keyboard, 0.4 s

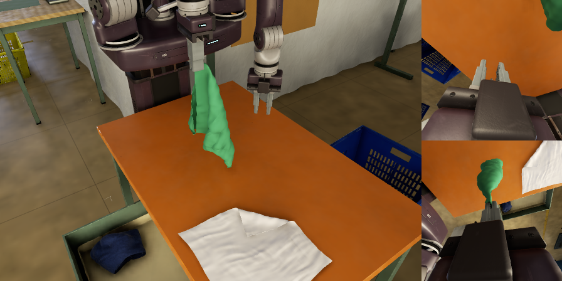R -44 343 729, 0 100 -1, 41 -1 -91, 2. L 142 549 849, 0 100 0, -98 0 21, 26. Base. Camera 1481, -2 62 79, 100 3 0

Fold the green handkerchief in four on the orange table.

-
